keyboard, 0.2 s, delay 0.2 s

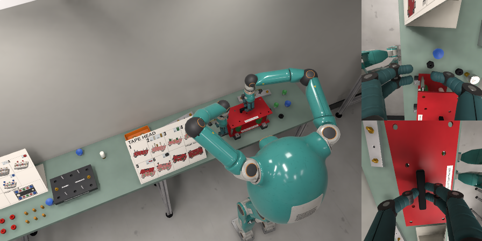R 339 1619 1158, 2 100 -4, 38 -5 -93, 9, tips 0 -13 144, 12 12 146, -12 13 146. L 165 1627 1004, -2 100 1, -39 -2 92, 31, tips 0 24 130, 12 -23 131, -12 -23 131. Base. Camera 2639, -3 83 55, 100 4 0

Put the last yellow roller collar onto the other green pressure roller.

R> x9 L> z94 thumb 0 19 0 index 0 -19 0 middle 0 -20 0
